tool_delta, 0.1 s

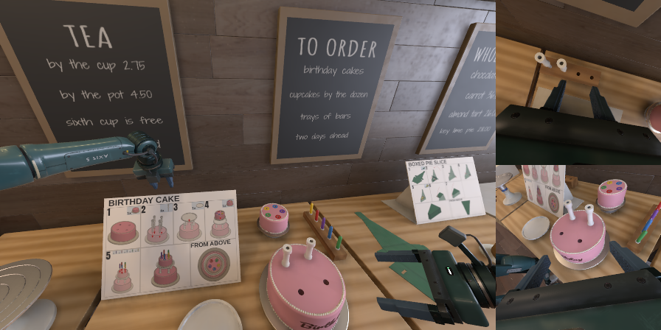R 299 374 234, -68 58 45, 55 1 83, 110. L -320 319 543, -10 89 44, 98 1 21, 45. Base. Camera 575, 0 40 92, 100 0 0

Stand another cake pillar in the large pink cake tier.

R500500500 L506469543504500493500 B500500500
